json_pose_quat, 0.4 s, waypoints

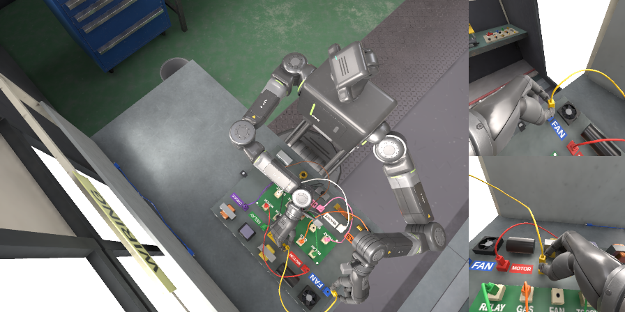R 534 213 69, 23 50 -84, 96 -26 11, 2, tips 17 33 124, 17 56 125, 7 45 63, -11 43 56, -22 42 51. L 535 420 154, 47 -17 -87, -34 -94 0, 3, tips 16 -32 124, 18 -55 125, 7 -45 63, -10 -43 56, -22 -41 51. Base. Camera 686 110 1169, -22 -25 -94, -72 70 -1
{"right": {"position": [0.534, 0.213, 0.069], "rotation": [0.129, -0.750, -0.596, -0.256], "gripper": 0.002, "thumb": [0.017, 0.033, 0.124], "index": [0.017, 0.056, 0.125], "middle": [0.007, 0.045, 0.063], "ring": [-0.011, 0.043, 0.056], "little": [-0.022, 0.042, 0.051]}, "left": {"position": [0.535, 0.420, 0.154], "rotation": [0.044, 0.951, -0.167, 0.255], "gripper": 0.003, "thumb": [0.016, -0.032, 0.124], "index": [0.018, -0.055, 0.125], "middle": [0.007, -0.045, 0.063], "ring": [-0.010, -0.043, 0.056], "little": [-0.022, -0.041, 0.051]}, "base": [0.000, 0.000, 0.000]}

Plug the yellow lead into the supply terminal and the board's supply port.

{"right": {"position": [0.535, 0.212, 0.070], "gripper": 0.000, "thumb": [0.020, 0.050, 0.118], "index": [0.019, 0.042, 0.118], "little": [-0.021, 0.041, 0.051]}, "left": {"position": [0.536, 0.420, 0.153], "rotation": [0.044, 0.952, -0.167, 0.254], "gripper": 0.000, "thumb": [0.020, -0.048, 0.118], "index": [0.019, -0.040, 0.119], "ring": [-0.011, -0.042, 0.056], "little": [-0.021, -0.041, 0.051]}}
